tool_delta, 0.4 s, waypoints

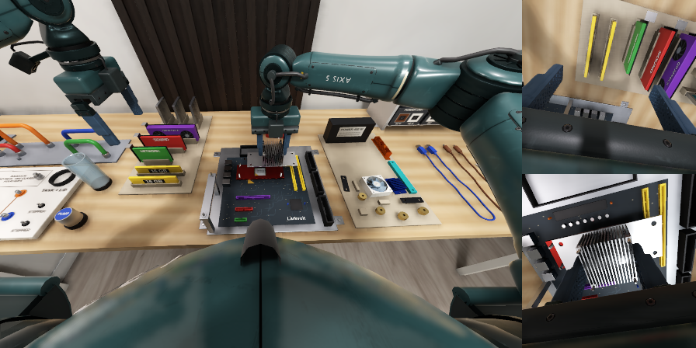R 32 330 364, 0 100 0, 100 0 4, 55. L -318 236 353, 0 100 0, -3 0 100, 110. Base. Head 0 50. Camera 427, 0 77 64, 100 0 0

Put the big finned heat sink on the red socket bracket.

R490466516500500500490 L500500500 B500500500
